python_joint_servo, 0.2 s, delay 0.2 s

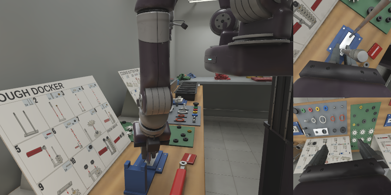R joints 19 1 15 130 0 35 -19, 309 -275 339, 0 0 -100, 0 100 0, 94. L joints 23 34 76 70 87 32 -2, 334 174 46, 17 -51 -84, -95 -31 0, 18. Torso joints 881. Base. Camera 246 719 326, 16 -97 -19, -99 -16 -2
right.servo_j([0.337, 0.021, 0.254, 2.261, 0.001, 0.605, -0.338])
right.gripper.move(0.094)
left.servo_j([0.395, 0.598, 1.333, 1.229, 1.523, 0.565, -0.040])
left.gripper.move(0.018)
torso.move(0.881)
base.move(0.000, 0.000, 0.000)

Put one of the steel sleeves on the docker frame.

left.servo_j([0.392, 0.605, 1.338, 1.218, 1.533, 0.563, -0.046])
left.gripper.move(0.009)
